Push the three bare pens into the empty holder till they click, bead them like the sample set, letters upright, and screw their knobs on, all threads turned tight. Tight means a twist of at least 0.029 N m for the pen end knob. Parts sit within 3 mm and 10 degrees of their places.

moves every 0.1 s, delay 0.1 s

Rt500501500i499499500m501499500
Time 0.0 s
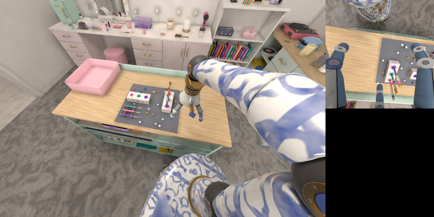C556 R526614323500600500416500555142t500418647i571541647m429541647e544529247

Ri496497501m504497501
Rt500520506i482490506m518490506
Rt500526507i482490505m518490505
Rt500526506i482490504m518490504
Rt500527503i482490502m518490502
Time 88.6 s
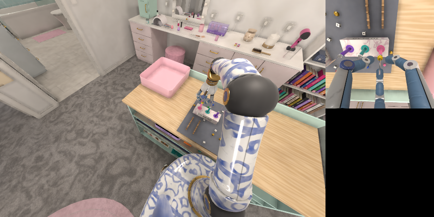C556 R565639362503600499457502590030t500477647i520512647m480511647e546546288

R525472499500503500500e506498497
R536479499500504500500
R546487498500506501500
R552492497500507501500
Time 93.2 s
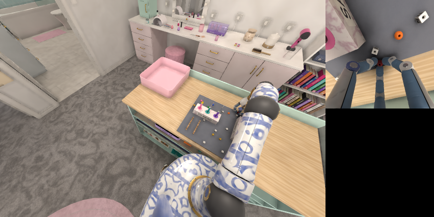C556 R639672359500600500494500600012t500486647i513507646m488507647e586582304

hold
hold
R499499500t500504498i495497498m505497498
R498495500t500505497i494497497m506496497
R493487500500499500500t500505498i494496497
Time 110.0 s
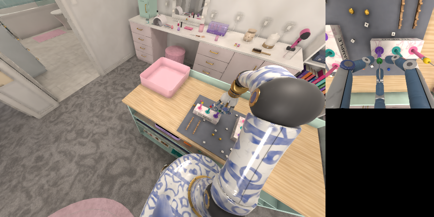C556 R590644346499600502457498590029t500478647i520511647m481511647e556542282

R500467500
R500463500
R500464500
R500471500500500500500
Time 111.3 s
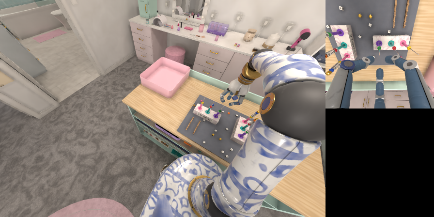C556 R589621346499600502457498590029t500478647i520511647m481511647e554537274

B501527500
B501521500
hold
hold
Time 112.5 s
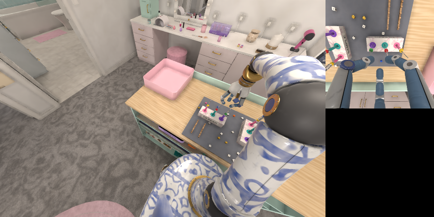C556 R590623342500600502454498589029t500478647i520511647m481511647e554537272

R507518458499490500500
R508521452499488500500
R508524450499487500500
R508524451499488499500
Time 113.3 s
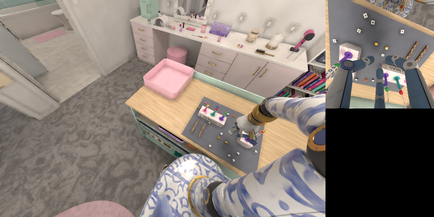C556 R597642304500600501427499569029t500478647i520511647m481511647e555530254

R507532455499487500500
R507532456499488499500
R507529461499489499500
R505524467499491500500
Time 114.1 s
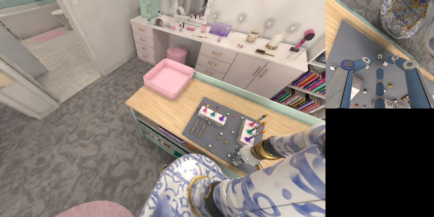C556 R601663276500600500412500547029t500478647i520511647m481511647e562532254

R500500500500500500500
hold
hold
R500503500
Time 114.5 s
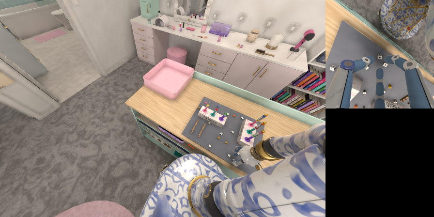C556 R601663276500600500412500547029t500478647i520511647m481511647e563532254

R500507500
R500512500
R500515501500499500500
R500515500
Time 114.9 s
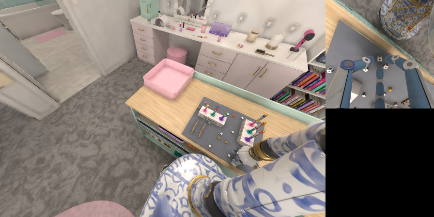C556 R601667276500600500411500547029t500478647i520511647m481511647e565533257

R500513500
R500508500
R500505500
hold
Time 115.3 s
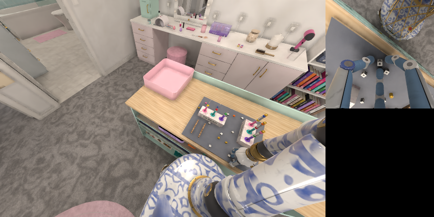C556 R601671276500600500411500546029t500478647i520511647m481511647e569535261

hold
hold
Rt500505500i495497500m504497500
hold
Rt500505500i495497500m504497500
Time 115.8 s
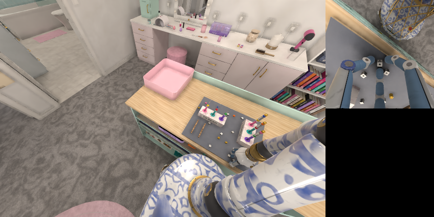C556 R601672276500600500411500546025t500480647i518510647m482510647e570535261

Rt500505500i495497500m505498500
Rt500505500i495497500m505498500
Rt500505500i495497500m505498500
Rt500501500i499499500m505497500
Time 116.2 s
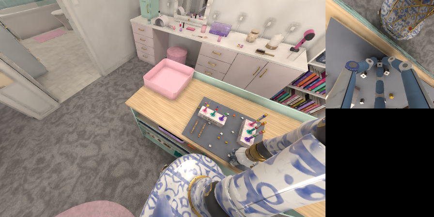C556 R601672276500600500411500546013t500486647i513507647m487508647e570535261

Rt500502499i497498498m502499499
R500501500
R500503500
R500503500m501499499
hold
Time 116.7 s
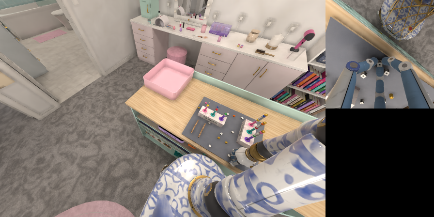C556 R601672276500600500411500546012t500486647i512507647m488507647e570535261

hold
R499498501t500505498i494496498m505497498
R499494503t500506497i492495496m507496496
R497486509500502500500
R494479516500504500500t500504498i494497497m504497498
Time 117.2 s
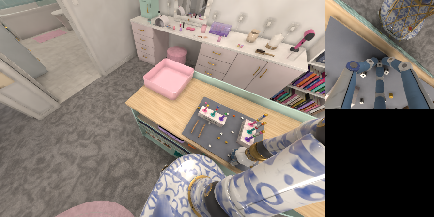C556 R601671276500600500411500546011t500486647i512507647m489507647e569535261

R491473526501507500500
R489469533501509500500t500505498i494496497
R487467538500510500500m506497497
R485467542500510500500t500506498i493495497
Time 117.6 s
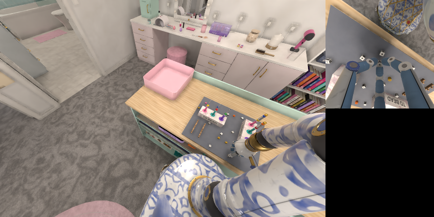C556 R598660286501600501416500554011t500486647i511507647m488506647e560532256

R485467543501511501500t500506497i493495496m507497496
R485467544501511501500
R485469544501511500500
R485471545501511500500
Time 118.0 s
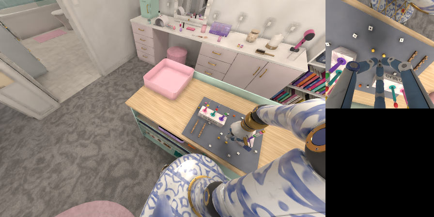C556 R591646304501600501425500566010t500487646i511507647m489507646e554530254

R485474546501511500500
R484477548501511501500e494505521
R483480550501511501500
R482483551501511500500
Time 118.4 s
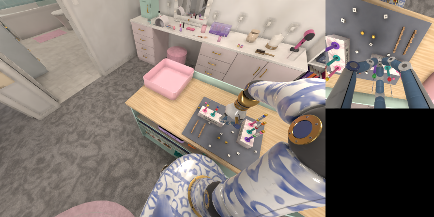C556 R584635324501600501437500578010t500487646i511507647m489507646e552532260

R483484551502511500500
R483485550502511500500
R485488543501510500500
R488491535501508500500
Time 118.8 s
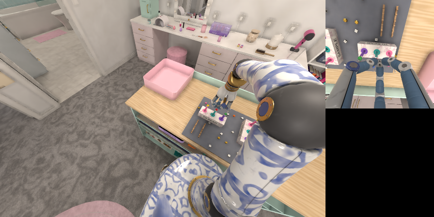C556 R577628345501600502450499587010t500487646i511507647m489507646e550536272

R492496524501505500500
R496499514501503500500t500505498i494494497m505497498
R498501506t500504498i495495497m503498498
R499501502
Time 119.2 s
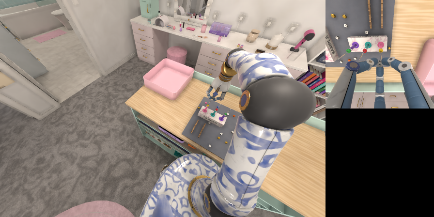C556 R573626356502600502458499591010t500487646i512507647m489507646e548540280

R500501500m504498498
hold
hold
hold
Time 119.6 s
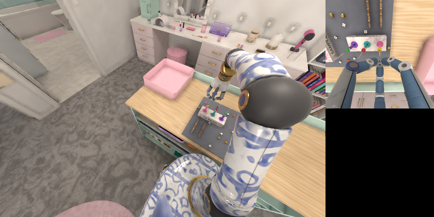C556 R573626356502600502458499591011t500486646i512506647m489507646e548541280

R500502500500499500500
R500505500500498500500
R499507499500497500500
R499508499500497500500
R500508499500498500500
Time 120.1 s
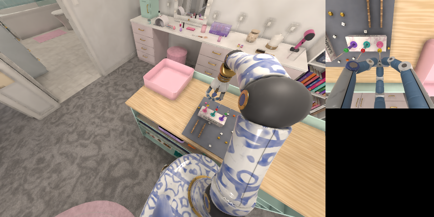C556 R573628356502600502456499590011t500486646i512506647m489507646e549541281

R500509500
R500513500
R500517500
R500521500
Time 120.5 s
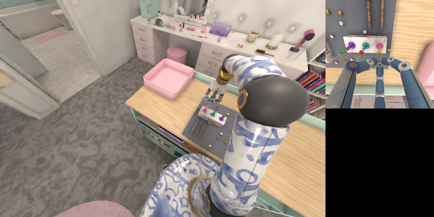C556 R573632356501600502454499589011t500486646i512506647m489507646e549541282

R500524500500499500500
R500520500m503497499
R500513500
R500506499
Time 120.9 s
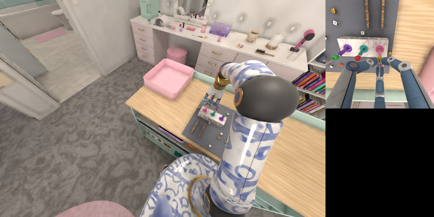C556 R573640356501600502454499589011t500486646i512506647m489507646e549544285

hold
hold
Rt500503499i497498499m502499499
Rt500501500i499500500m501500500
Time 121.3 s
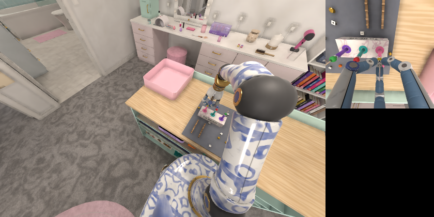C556 R573643356501600502454499589011t500486646i512506647m488506647e549544285

Rt500499500i501500500m499500500
Rt500498500i502501500m498501500
Rt500497500i502501500m498501500
Rt500497500i503501500m497502500
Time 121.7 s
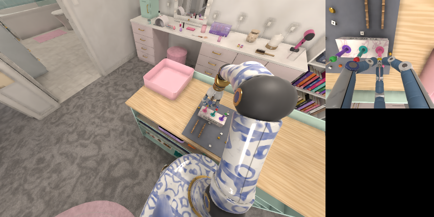C556 R573643356501600502454499589014t500485647i513507647m487507647e549544285

R500500500t500494500i507504500m494504500
Ri506504500
hold
hold
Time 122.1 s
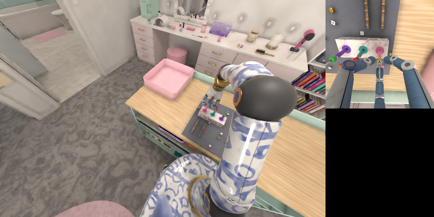C556 R573643356501600502454499589025t500479647i518510647m482510647e549544285

Rt500499500
hold
R500497500
R500492500
R500485500
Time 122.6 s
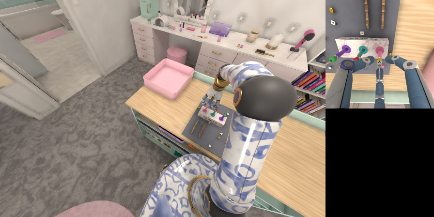C556 R573643356501600502454499589029t500478647i520511647m481511647e549544285

R501477500
R506471500
R514469499500498500500
R525473499500496500500e506499497
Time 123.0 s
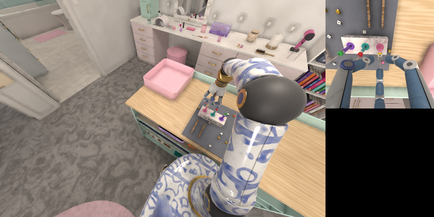C556 R573635356502600503453498588029t500477647i520511647m481511647e550542282

R535479498499495500500
R541489498499494500500
R544501498499493500500
R542514498499492500500
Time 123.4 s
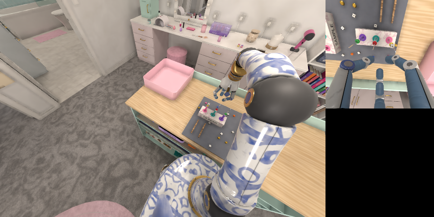C556 R584625356501600502448499586029t500477647i520511647m481511647e554542282

R536526499499492500500
R532535499500493500500
R529542499500493500500
R527545498500492500500
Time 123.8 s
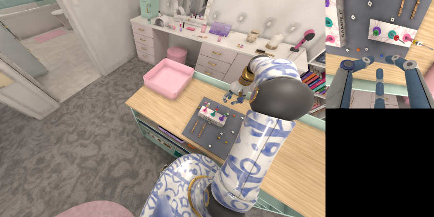C556 R601632355500600501439500579029t500477647i520511647m481511647e562548288

R526546499499492500500
R525544499500493499500
R521538499500494499500
R516529498500495500500
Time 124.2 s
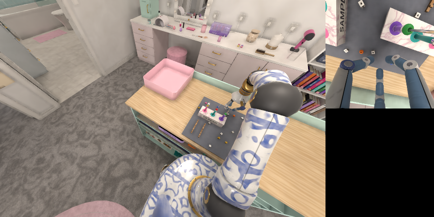C556 R614654355500600500430500571029t500477647i520511647m481511647e571557294

R511519499500496500500
R507511500
R502504500
hold
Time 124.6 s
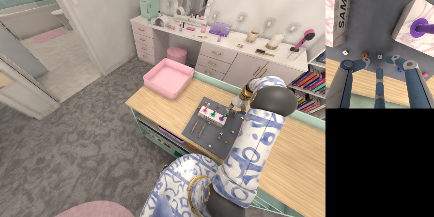C556 R619662355500600500426500567029t500477647i520511647m481511647e576562297

hold
hold
R500503500e497502503
R500507500
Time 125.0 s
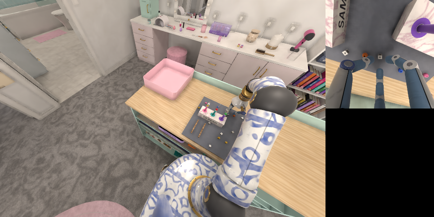C556 R619663355500600500426500567029t500477647i520511647m481511647e576562297

R499512501
R500514500
R500514500
R500513500
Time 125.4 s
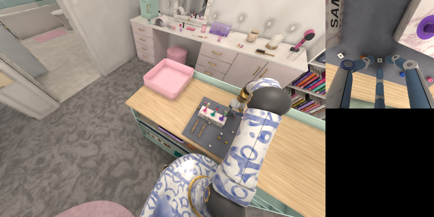C556 R619668355500600500426500567029t500477647i520511647m481511647e576564299

R500509500
R500504500
R499501500
hold
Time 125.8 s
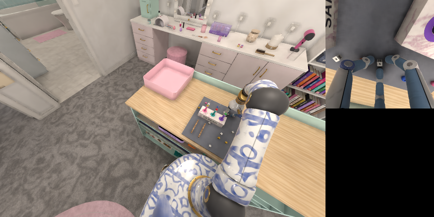C556 R619672355500600500426500567029t500477647i520511647m481511647e577566300

R500500500
hold
Rt500503500i496498500m503499500
Rt500505500i495497500m505497500
Rt500505500i494497500
Rt500505500i494497499m505497500
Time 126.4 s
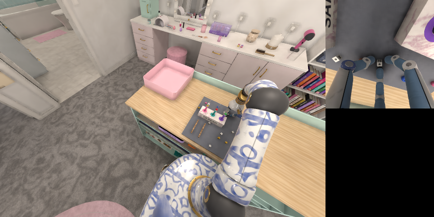C556 R619672355500600500426500567025t500480647i518510647m482510647e577566300

Rt500505500i494497499m505497500
Rt500505500i495497500m505497500
Ri498498500m505497500
Rt500502499m502499499
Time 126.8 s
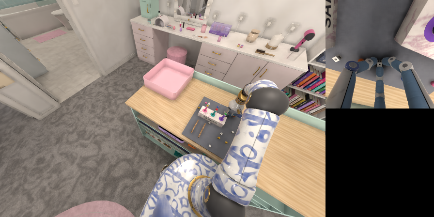C556 R619672355500600500426500567013t500485647i512508647m488507647e577566300

Ri498498498
R500502500
R500503500
R500503500
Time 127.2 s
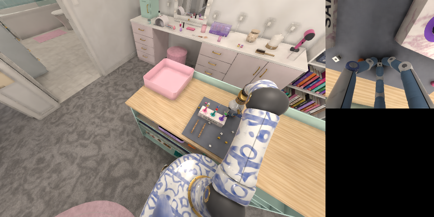C556 R619672355500600500426500567012t500485647i512507647m489507647e577566300

hold
hold
R499498500t500505498i495496498m505497498
R499493500t500506498i493495497m506496497
R496483499500502500500t500506497i493495496
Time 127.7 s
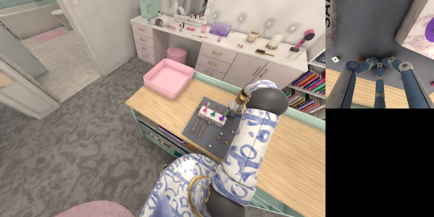C556 R619672355500600500426500567012t500486647i512507646m489507647e577566300

R492473498500504500500t500505498i494496497
R487463497500506500500i495497497m504497498
R483456496500509500500t500504498
R479451496501510500500t500505498i495496497
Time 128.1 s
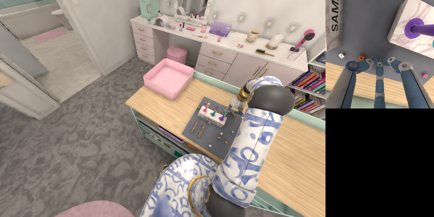C556 R615662354500600500429500571010t500486647i511507647m489506646e573560296

R477451496500510500500
R476452495500511500500t500506498i494495497m506496497
R473454495500511500500t500506497i493495496
R468460494500511501500
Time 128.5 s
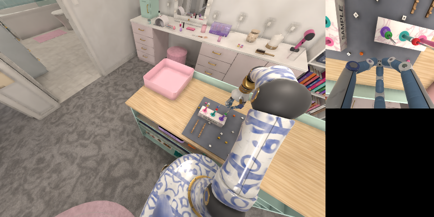C556 R606641352501600501441500581010t500486647i511507646m489506646e564548288

R465467493500511501500
R465477494500509500500e479485484
R468485494500507500500e482489487
R477493496500505501500t500505498i495495497m504497498
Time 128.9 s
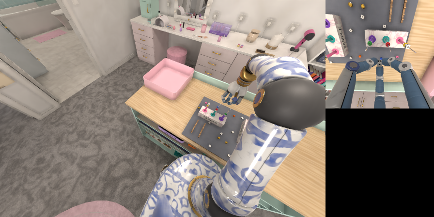C556 R594628350501600502453499588010t500486647i511507646m489506646e555540279

R487498497500503501500t500504498i496496498m503498498
R494501499
R498502500
R500501500499500500500
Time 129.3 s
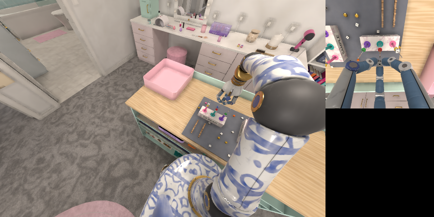C556 R585625348501600502458499591011t500486647i511507647m489506646e552538276

hold
hold
R500502500500499500500
R500505500
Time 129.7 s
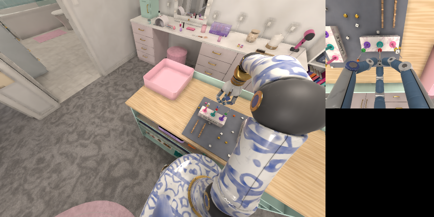C556 R585626348501600501458499591011t500486647i511507647m489506646e552539277

R500507500500498500500
R500508499
R500509499
R499509500
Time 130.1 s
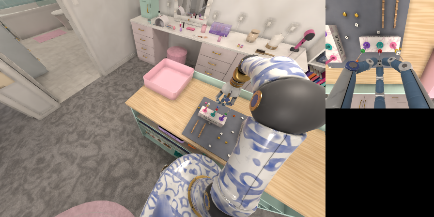C556 R585628348501600501457499590011t500486647i511507647m489506646e552539278

R499513500
R500517500
R500522500
R500523500
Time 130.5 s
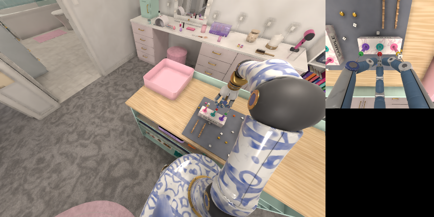C556 R585634348501600501456499590011t500486647i511507647m489506646e553540279

R500520499
R500513500
R500506500
hold
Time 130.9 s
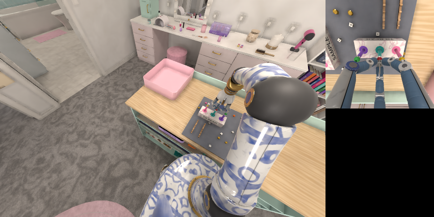C556 R585642348501600501456499590011t500486647i511507647m489506646e553542282

Rt500505498i494495497
hold
Rt500504499i496497498m502498499
Rt500501500i499499500m501499500
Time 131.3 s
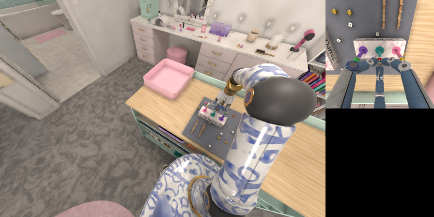C556 R585643348501600501456499590010t500486647i511507647m489506646e553542282

Rt500499500i501500500m499500500
Ri502501500m499501500
Rt500498500m498501500
Rt500497500i502501500m498502500
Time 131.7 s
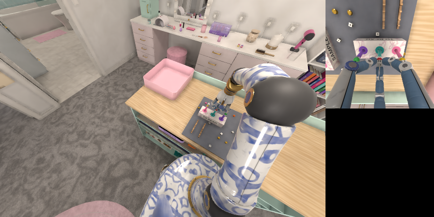C556 R585643348501600501456499590013t500484647i512508647m488507646e553542282

Rt500494500i506503500m495503500
Ri506503500m494504500
hold
Rt500498500m496502500
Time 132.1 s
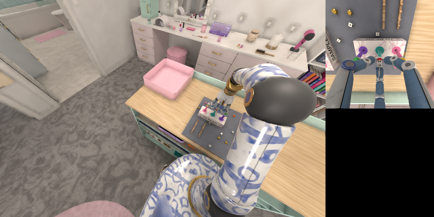C556 R585643348501600501456499590025t500479647i517510647m483510646e553542282

hold
hold
hold
R500495500i501500500
R500489499
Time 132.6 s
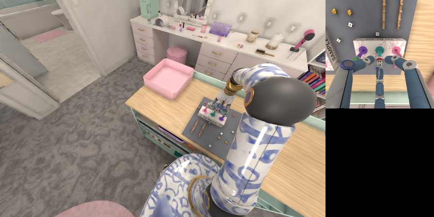C556 R585643348501600501456499590029t500477647i519511647m481511646e553542282

R501479499500499500500
R503473497
R508471491500499500500
R514473484500498500500
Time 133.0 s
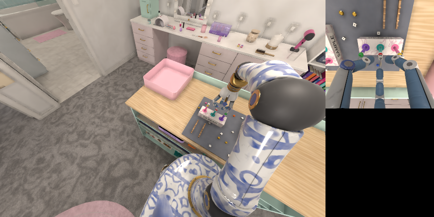C556 R586633347501600501456499590029t500477647i520511647m480511646e553540279

R522480474500497500500
R529487467499496500500
R534492462499495500500
R536495459499495500500
